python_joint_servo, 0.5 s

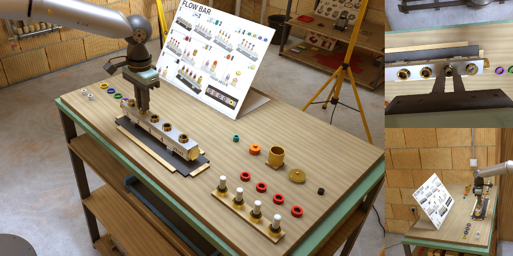R joints 49 49 24 65 -19 69 -26, 567 -384 117, 0 0 -100, -2 100 0, 16. Torso joints 541. Base. Camera 91 -1108 668, 55 59 -59, 74 -67 2
arm.servo_j([0.851, 0.857, 0.421, 1.139, -0.336, 1.210, -0.459])
arm.gripper.move(0.016)
torso.move(0.541)
base.move(0.000, 0.000, 0.000)

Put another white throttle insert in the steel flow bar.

arm.servo_j([0.850, 0.853, 0.422, 1.141, -0.335, 1.211, -0.458])
arm.gripper.move(0.031)
